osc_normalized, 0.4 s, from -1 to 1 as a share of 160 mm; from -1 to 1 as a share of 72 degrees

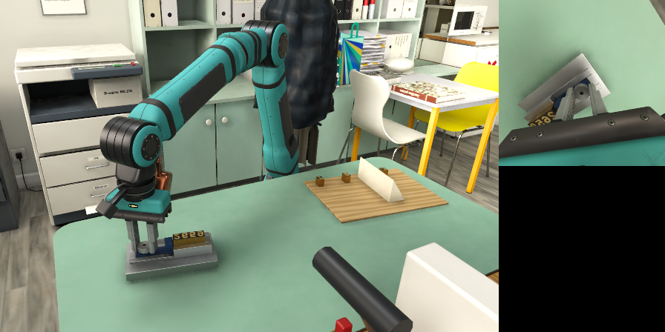R 377 -691 865, 0 0 -100, -74 -67 0, 26. Camera 1015 -931 1353, -71 56 -43, 62 79 1

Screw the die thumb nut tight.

[0.000, 0.001, 0.003, 0.001, 0.000, 0.492, 0.25]
